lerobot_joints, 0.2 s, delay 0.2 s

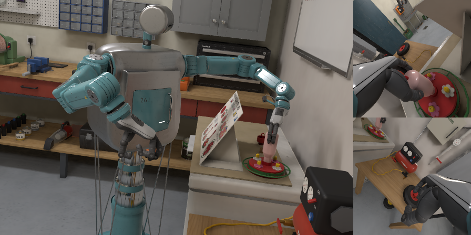R joints 82 43 -44 51 87 -88 -50, 600 -379 261, 0 0 -100, 61 79 0, 26, tips 16 18 107, 16 75 108, 6 44 74. L joints 111 73 -119 87 128 -54 -61, 475 400 161, 0 0 -100, -53 85 0, 48, tips 16 -15 124, 24 -78 125, 6 -77 125. Torso joints 353. Base. Camera 1360 -918 682, -72 62 -29, 62 77 10
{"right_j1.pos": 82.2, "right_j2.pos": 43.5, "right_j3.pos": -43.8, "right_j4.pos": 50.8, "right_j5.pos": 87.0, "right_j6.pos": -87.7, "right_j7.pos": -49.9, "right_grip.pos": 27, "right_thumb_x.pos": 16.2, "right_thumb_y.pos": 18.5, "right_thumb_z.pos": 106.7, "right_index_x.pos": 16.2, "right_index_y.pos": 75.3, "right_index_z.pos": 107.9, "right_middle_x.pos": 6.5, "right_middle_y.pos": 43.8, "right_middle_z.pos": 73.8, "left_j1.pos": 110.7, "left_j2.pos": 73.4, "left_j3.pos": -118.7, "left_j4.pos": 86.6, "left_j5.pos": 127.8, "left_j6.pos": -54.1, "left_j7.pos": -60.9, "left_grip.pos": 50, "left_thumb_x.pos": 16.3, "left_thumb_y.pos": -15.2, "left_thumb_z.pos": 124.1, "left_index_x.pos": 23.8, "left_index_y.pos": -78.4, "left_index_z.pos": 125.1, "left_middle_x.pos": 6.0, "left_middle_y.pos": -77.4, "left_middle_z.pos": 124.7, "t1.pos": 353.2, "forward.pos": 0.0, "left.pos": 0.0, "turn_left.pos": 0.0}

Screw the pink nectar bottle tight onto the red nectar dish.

{"right_j1.pos": 82.4, "right_j2.pos": 43.3, "right_j3.pos": -43.9, "right_j4.pos": 50.4, "right_j5.pos": 86.9, "right_j6.pos": -87.7, "right_j7.pos": -50.1, "right_grip.pos": 27, "right_thumb_x.pos": 16.1, "right_thumb_y.pos": 18.6, "right_thumb_z.pos": 106.7, "right_index_x.pos": 15.9, "right_index_y.pos": 75.4, "right_index_z.pos": 107.9, "right_middle_x.pos": 6.5, "right_middle_y.pos": 43.8, "right_middle_z.pos": 73.9, "left_j1.pos": 99.5, "left_j2.pos": 55.3, "left_j3.pos": -109.9, "left_j4.pos": 58.1, "left_j5.pos": 136.4, "left_j6.pos": -89.0, "left_j7.pos": -110.1, "left_grip.pos": 34, "left_thumb_x.pos": 16.0, "left_thumb_y.pos": -36.6, "left_thumb_z.pos": 120.1, "left_index_x.pos": 22.8, "left_index_y.pos": -66.5, "left_index_z.pos": 123.3, "left_middle_x.pos": 6.4, "left_middle_y.pos": -66.7, "left_middle_z.pos": 122.0, "t1.pos": 352.9, "forward.pos": -0.1, "left.pos": 0.2, "turn_left.pos": 0.0}
